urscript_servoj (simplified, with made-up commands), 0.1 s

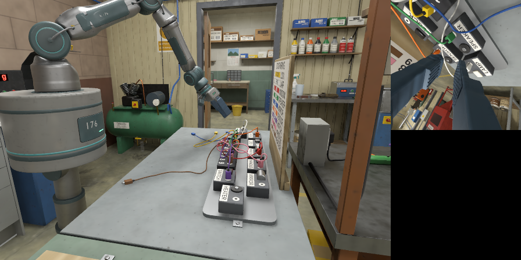R joints -41 58 94 -111 21 113, 621 412 1013, 63 12 -77, -47 85 -26, 22. Torso joints 411. Base. Camera 735 -749 1237, -22 94 -25, 97 22 -2
servoj([-0.7235, 1.0122, 1.6405, -1.9326, 0.3604, 1.9758])
rq_move(194)
set_torso([0.411])
set_base([0.000, 0.000, 0.0000])

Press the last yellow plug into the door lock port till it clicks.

servoj([-0.7175, 0.9653, 1.6442, -1.8109, 0.2695, 1.4707])
rq_move(185)
set_base([0.000, 0.000, 0.0005])
